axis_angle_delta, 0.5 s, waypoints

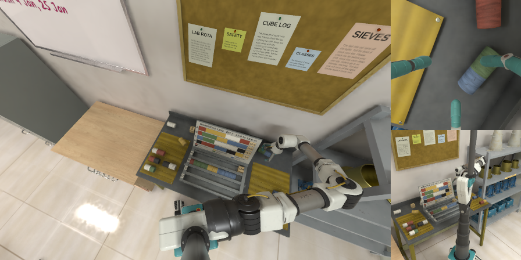R 358 -640 106, 7 -4 -100, 80 -59 8, 76, tips 0 -45 199, 39 22 200, -38 22 200. Base. Head -10 59. Camera 39 -25 1190, 51 -8 -86, -17 -99 -1

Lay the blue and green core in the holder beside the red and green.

position: 5.6 -3.6 -2.6; rotation: -0.35 -0.27 -0.89 5.3; thumb: 0.0 0.0 0.1; index: 0.0 0.0 0.0; middle: 0.0 0.0 0.0
base: 0.0 0.0 0.0
